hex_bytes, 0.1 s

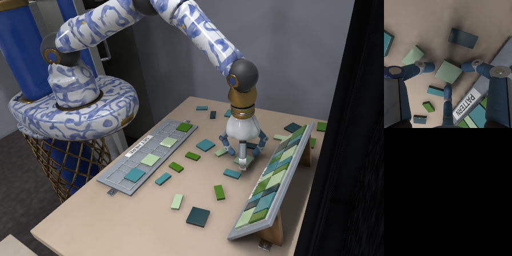R 88 510 590, 0 100 1, 76 0 -64, 57, tips 0 -36 138, 32 18 137, -32 18 138. Base. Camera 523, -6 55 83, 99 12 0

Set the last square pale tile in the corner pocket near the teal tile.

800800800800800800991800800800800800800800800800800800800
